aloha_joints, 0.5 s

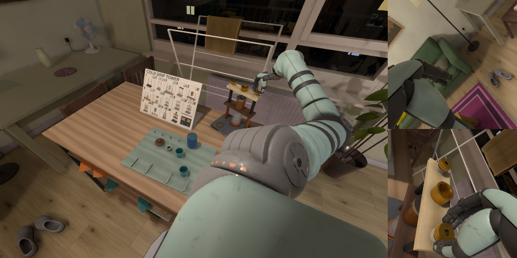R joints -46 55 68 79 93 -82 16, 55 -792 284, 0 1 -100, 66 -75 -1, 24, tips 12 18 104, 20 55 105, 6 56 106. L joints 81 86 -47 106 118 -103 73, 460 317 527, 0 0 -100, -100 0 0, 81, tips 13 10 103, 18 -89 104, 3 -90 105. Torso joints 425. Base. Head -63 46. Camera 29 -74 699, 31 -62 -72, -89 -46 0
[1.416, 1.502, -0.814, 1.851, 2.065, -1.797, 1.278, 1.00, 0.013, 0.010, 0.103, 0.018, -0.089, 0.104, 0.003, -0.090, 0.105, -0.796, 0.958, 1.191, 1.374, 1.631, -1.432, 0.281, 0.30, 0.012, 0.018, 0.104, 0.020, 0.055, 0.105, 0.006, 0.056, 0.106, 0.425, 0.000, 0.000, 0.000, -1.098, 0.800]

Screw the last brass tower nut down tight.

[1.417, 1.503, -0.814, 1.851, 2.067, -1.798, 1.278, 1.00, 0.013, 0.010, 0.103, 0.018, -0.089, 0.104, 0.003, -0.090, 0.105, -0.821, 1.082, 0.997, 1.531, 1.280, -1.819, 1.761, 0.07, 0.014, 0.033, 0.101, 0.019, 0.049, 0.104, 0.005, 0.049, 0.103, 0.424, 0.000, 0.000, 0.000, -1.096, 0.799]
